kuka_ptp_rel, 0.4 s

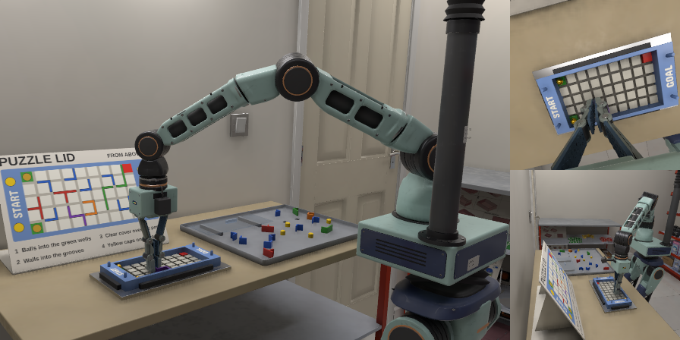R joints -57 58 -15 67 14 58 41, 447 473 42, 1 -1 -100, 0 -100 1, 3. Torso joints 423. Base. Camera -516 1041 459, 73 -67 -17, -67 -74 3

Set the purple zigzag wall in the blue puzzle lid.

PTP_REL {A1 0.00, A2 -0.04, A3 0.01, A4 0.08, A5 0.00, A6 -0.06, A7 -0.04}
GRIP(17.7)
